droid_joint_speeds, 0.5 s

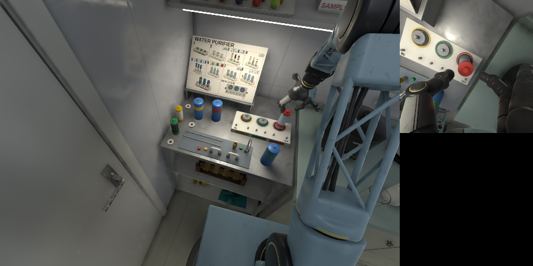R joints -6 34 -16 102 17 38 50, 760 -61 992, 14 1 -99, 36 -93 4, 54, tips 0 -40 175, 30 119 162, 0 38 178, -30 124 157. Torso joints 532. Base. Camera 11 222 1674, 57 15 -81, 25 -97 0

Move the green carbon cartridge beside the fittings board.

[-0.24, -0.08, -0.08, 0.02, 0.04, 0.16, 0.48, 0.64, 0.000, 0.000, 0.000, 0.000, -0.005, 0.004, 0.000, 0.000, 0.000, 0.000, 0.000, 0.000, 0.000, 0.000, 0.000, 0.000]
